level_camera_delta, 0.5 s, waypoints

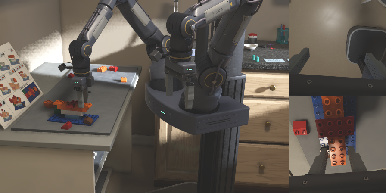R -246 542 1399, 1 100 0, 22 0 98, 40. L 108 391 1054, 0 100 0, -41 0 91, 110. Base. Camera 632, 0 34 94, 100 -1 0

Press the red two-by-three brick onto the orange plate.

R502475527500501500503 L500500500 B500500500
